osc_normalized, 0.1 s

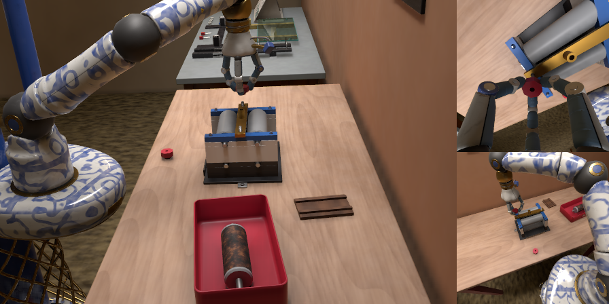R 436 368 181, 1 1 -100, -69 -72 -1, 27, tips 0 -23 146, 19 11 146, -18 10 146. Base. Camera 934 -811 627, -38 81 -44, 92 39 -6

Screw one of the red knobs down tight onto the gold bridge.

[-0.001, 0.001, -0.029, 0.009, 0.002, 0.000, 0.82, 0.000, 0.000, 0.000, 0.000, 0.000, 0.000, 0.000, 0.000, 0.000, 0.000, 0.000, 0.000]
